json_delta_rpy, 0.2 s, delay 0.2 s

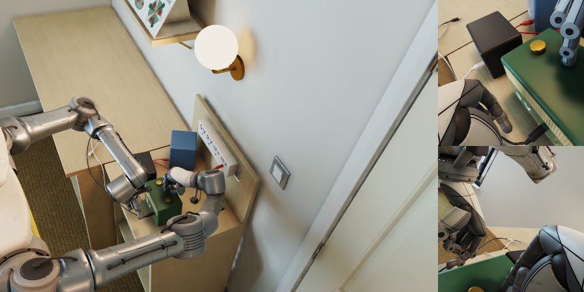R 602 106 882, -23 27 -94, -38 86 34, 0, tips 22 48 87, 18 53 134, 6 47 80, -11 43 71. L 487 97 817, 16 -38 -91, -26 -90 33, 12, tips 16 -30 122, 18 -71 123, 7 -46 80, -11 -44 72. Base. Camera 124 -706 2153, 45 52 -73, 83 -54 13

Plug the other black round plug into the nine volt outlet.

{"right": {"index": {"index_x": -1.1, "index_y": 3.2, "index_z": 0.4}}, "left": {"position": {"x": -11.7, "y": -1.3, "z": 2.5}, "rotation": {"roll": 1.3, "pitch": -3.4, "yaw": -5.7}}}
